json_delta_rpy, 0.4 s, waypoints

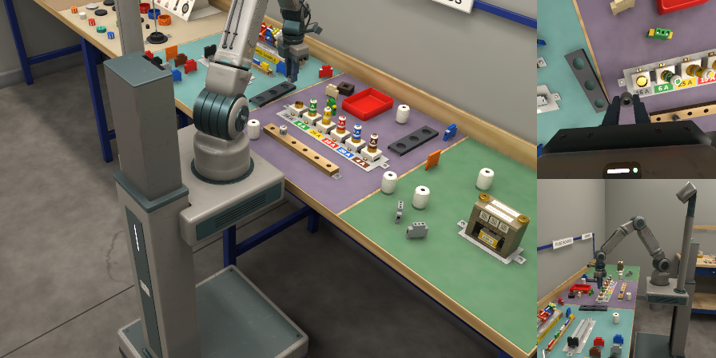R 503 227 127, 1 0 -100, -13 -99 0, 22. Base. Camera -608 -948 968, 52 59 -62, 77 -64 3

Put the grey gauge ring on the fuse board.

{"arm": {"position": {"x": 7.7, "y": -42.6, "z": -41.3}, "rotation": {"roll": -0.2, "pitch": 0.1, "yaw": 0.0}, "grip": 0.00}}
